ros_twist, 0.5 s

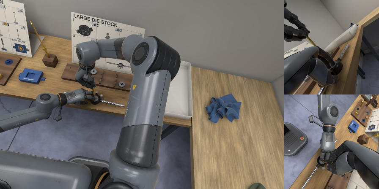R 494 8 179, 1 -48 -88, -1 88 -48, 0, tips 17 39 123, 24 53 124, 6 54 124, -13 42 57. L 476 36 29, 33 -39 -86, -51 69 -51, 30, tips 17 -24 123, 26 -70 125, 6 -70 124, -13 -40 67. Base. Camera 113 -178 882, 48 -8 -87, 15 -97 18

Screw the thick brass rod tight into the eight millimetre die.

right_twist: {linear: {x: 0.001, y: 0.000, z: 0.001}, angular: {x: 0.01, y: 0.00, z: -0.36}}
right_gripper: {position: 0.013}
right_thumb: {thumb_x: -0.002, thumb_y: -0.034, thumb_z: 0.006}
right_index: {index_x: 0.002, index_y: 0.024, index_z: 0.004}
right_middle: {middle_x: 0.000, middle_y: 0.023, middle_z: 0.005}
right_ring: {ring_x: 0.000, ring_y: -0.004, ring_z: 0.016}
left_twist: {linear: {x: 0.000, y: 0.000, z: 0.000}, angular: {x: 0.00, y: 0.00, z: 0.00}}
left_gripper: {position: 0.026}
left_thumb: {thumb_x: 0.000, thumb_y: 0.000, thumb_z: 0.000}
left_index: {index_x: 0.000, index_y: 0.000, index_z: 0.000}
left_middle: {middle_x: 0.000, middle_y: 0.000, middle_z: 0.000}
left_ring: {ring_x: 0.000, ring_y: 0.000, ring_z: 0.000}
cmd_vel: {linear: {x: 0.000, y: 0.000}, angular: {z: 0.000}}
